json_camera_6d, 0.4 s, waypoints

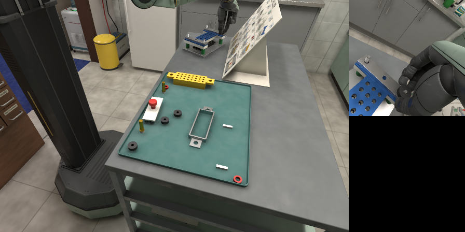R 247 -444 1079, -1 74 68, 50 -58 64, 23, tips 20 33 149, 31 75 150, 8 74 150, -13 48 80. Camera 1370, 1 -74 -68
{"arm": {"position": [0.247, -0.444, 1.079], "rotation": [-0.865, -0.348, 0.361, 0.501, -0.579, 0.643], "gripper": 0.023, "thumb": [0.020, 0.033, 0.149], "index": [0.031, 0.075, 0.150], "middle": [0.008, 0.074, 0.150], "ring": [-0.013, 0.048, 0.080]}}

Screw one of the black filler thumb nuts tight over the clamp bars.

{"arm": {"position": [0.247, -0.443, 1.080], "rotation": [-0.833, -0.382, 0.400, 0.552, -0.557, 0.620], "gripper": 0.019, "thumb": [0.019, 0.032, 0.148], "index": [0.031, 0.066, 0.150], "middle": [0.008, 0.074, 0.149], "ring": [-0.013, 0.048, 0.080]}}
